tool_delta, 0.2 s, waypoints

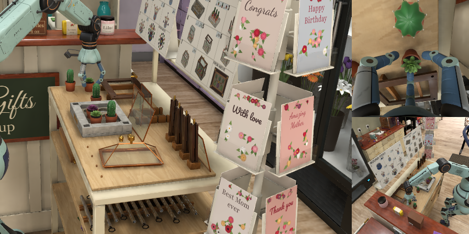R -318 712 2073, 0 100 1, 41 -1 91, 56, tips 0 -36 146, 31 18 146, -31 18 146. Base. Camera 1617, 3 38 93, 100 -7 0

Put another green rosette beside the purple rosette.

R500500500500500500492t500504500i496498500m504498500 B500500500
